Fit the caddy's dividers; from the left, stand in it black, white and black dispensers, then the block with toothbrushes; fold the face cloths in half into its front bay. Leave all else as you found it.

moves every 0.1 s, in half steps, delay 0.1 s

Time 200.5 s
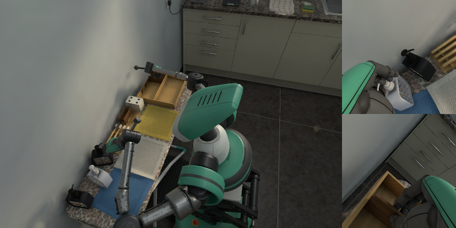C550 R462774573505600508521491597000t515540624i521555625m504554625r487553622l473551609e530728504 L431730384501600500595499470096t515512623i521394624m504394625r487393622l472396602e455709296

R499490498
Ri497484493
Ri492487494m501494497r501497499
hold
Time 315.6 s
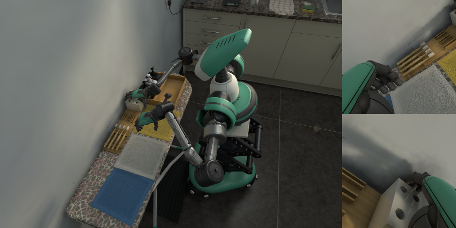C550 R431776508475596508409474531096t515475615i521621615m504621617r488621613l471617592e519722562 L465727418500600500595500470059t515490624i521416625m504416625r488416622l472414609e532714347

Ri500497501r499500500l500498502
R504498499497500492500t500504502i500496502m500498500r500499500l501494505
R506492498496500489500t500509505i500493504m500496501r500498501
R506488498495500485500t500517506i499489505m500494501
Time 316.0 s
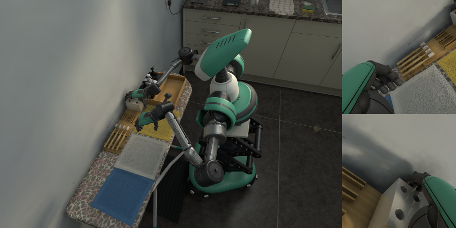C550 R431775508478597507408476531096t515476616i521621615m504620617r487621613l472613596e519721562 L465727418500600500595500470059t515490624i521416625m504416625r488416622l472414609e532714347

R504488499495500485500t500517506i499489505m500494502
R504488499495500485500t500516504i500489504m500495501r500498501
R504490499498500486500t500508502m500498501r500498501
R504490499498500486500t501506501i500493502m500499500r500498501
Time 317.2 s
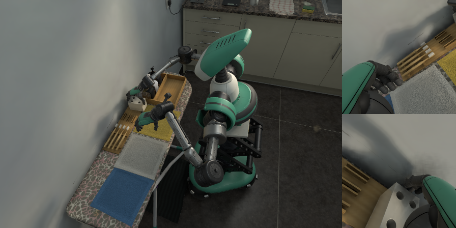C550 R433770507500600500405500532096t515493623i521610621m504611622r488617615l472605601e517717559 L465727418500600500595500470059t515490624i521416625m504416625r488416622l472414609e532714347

Rt500496499m500500501l499499501
Rt500499500i500498501m500499501
Rt500511503i500492503m500495502r500499501l500498501
Rt500524504i500486504m500491502r500497501
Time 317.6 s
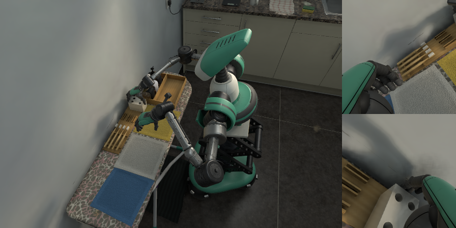C550 R433770507500600500405500532096t515490622i521608622m504610623r488617615l472605602e517717559 L465727418500600500595500470059t515490624i521416625m504416625r488416622l472414609e532714347

Rt501527503i500485504m500491502
Rt501526502i500484504m500492501r500497501
Ri499483504l500499501
hold
hold
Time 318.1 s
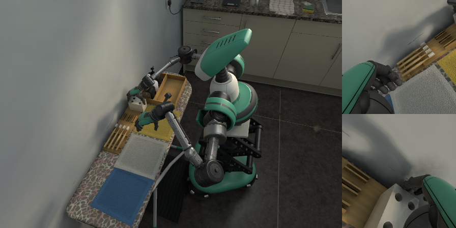C550 R433770507500600500405500532096t515493624i521607623m504607624r488614617l472603603e517717559 L465727418500600500595500470059t515490624i521416625m504416625r488416622l472414609e532714347

R500492500t501526502
R502486499
R502478499
R502476499
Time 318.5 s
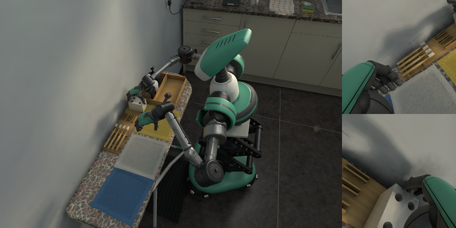C550 R433769507500600500405500532096t515493624i521607623m504607624r488613617l472602603e517717559 L465727418500600500595500470059t515490624i521416625m504416625r488416622l472414609e532715347

R502476499
R501478497
R502484499
hold
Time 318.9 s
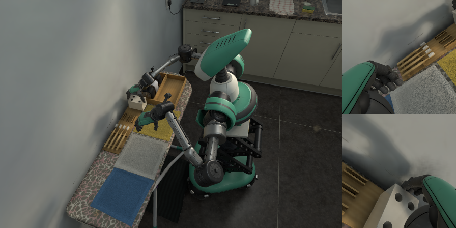C550 R434765506500600500405500532096t515493624i521607623m504607624r488613617l472602603e518715560 L465727418500600500595500470059t515490624i521416625m504416625r488416622l472414609e532714347

hold
hold
R502486499
R506470498t500525502
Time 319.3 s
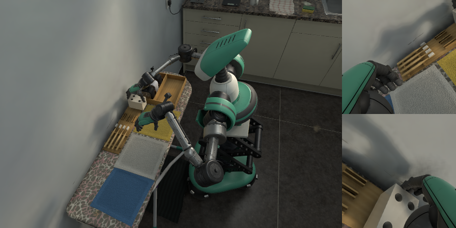C550 R434764506500600500405500532096t515493624i521607623m504608624r488613617l472602603e518714560 L465727418500600500595500470059t515490624i521416625m504416625r488416622l472414609e532714347

R508454497
R509444497
R511434496
R511430496
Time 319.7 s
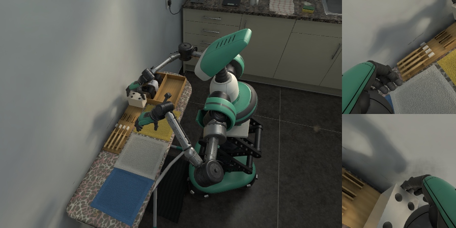C550 R435756506500600500405500532096t515493624i521607623m504607624r488613617l472602603e518711560 L465727418500600500595500470059t515490624i521416625m504416625r488416622l472414609e532714347

R511428496
R512430498
R517432507
R520436516
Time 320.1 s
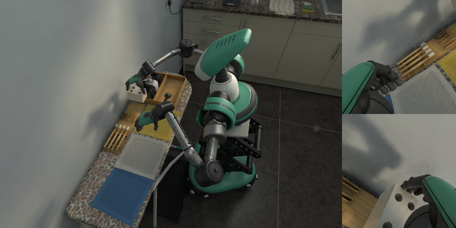C550 R438740505500600500405500532096t515493624i521607623m504607624r488613617l472602603e519703560 L465727418500600500595500470059t515490624i521416625m504416625r488416622l472414609e532714347

R523442530
R527448537
R528452546
R528458547
